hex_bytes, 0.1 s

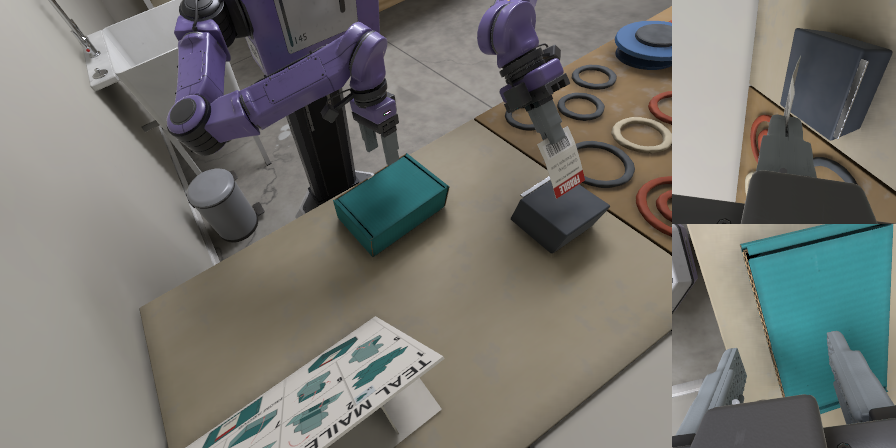R 21 513 523, 12 98 -17, 54 -21 -82, 66. L 333 461 458, 39 64 -66, -33 76 55, 0. Base. Camera 653, -13 83 55, 99 15 0

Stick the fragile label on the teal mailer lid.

8008008008008008004D18017FA7FB800800800FFF800800800
